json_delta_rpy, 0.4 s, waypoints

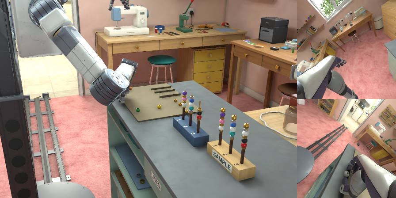R 367 -54 0, 0 0 -100, 2 100 0, 15, tips 17 26 106, 17 68 107, 6 44 74, -10 40 66, -21 39 59. L 500 375 385, 0 0 -100, -96 -29 0, 96, tips 15 12 123, 21 -106 124, 4 -106 125, -13 -107 122, -28 -104 102. Base. Camera -22 -1452 591, 33 87 -37, 93 -36 0

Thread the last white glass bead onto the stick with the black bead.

{"right": {"position": {"x": -0.2, "y": 0.0, "z": -5.2}, "grip": 0.09, "thumb": {"thumb_x": 0.0, "thumb_y": 5.0, "thumb_z": -0.1}, "index": {"index_x": 0.0, "index_y": -4.1, "index_z": 0.8}, "middle": {"middle_x": 0.0, "middle_y": 0.0, "middle_z": 0.1}, "ring": {"ring_x": 0.0, "ring_y": 0.0, "ring_z": 0.1}, "little": {"little_x": 0.7, "little_y": 0.0, "little_z": -0.3}}, "base": {"forward": 0.0, "left": 0.2, "turn_left": 0.0}}
